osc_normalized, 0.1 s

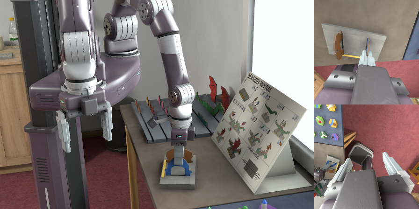R 165 -440 288, 0 0 -100, -71 -71 0, 94. L 313 -85 61, -6 -1 -100, 13 -99 0, 4. Base. Camera 553 -1306 719, -23 91 -35, 97 23 -4

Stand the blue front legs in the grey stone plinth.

[-0.002, 0.000, 0.000, 0.000, 0.000, 0.000, -1.00, -0.010, 0.003, -0.011, -0.004, -0.028, 0.000, 0.99, 0.000, 0.000, 0.000]
